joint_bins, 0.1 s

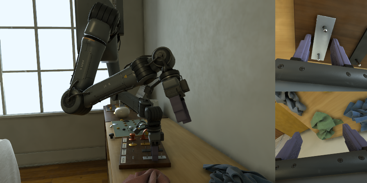R joints -24 5 30 139 0 -99 0, 284 -480 299, 21 -39 -90, 42 86 -27, 94. L joints 5 -5 -60 75 -10 -82 67, 248 -123 36, 0 0 -100, 6 100 0, 46. Torso joints 574. Base. Camera 87 -1114 448, 9 99 -9, 100 -9 -3

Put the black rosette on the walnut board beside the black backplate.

128 128 128 128 128 128 128 255 126 129 129 135 127 122 127 125 128 128 128 128
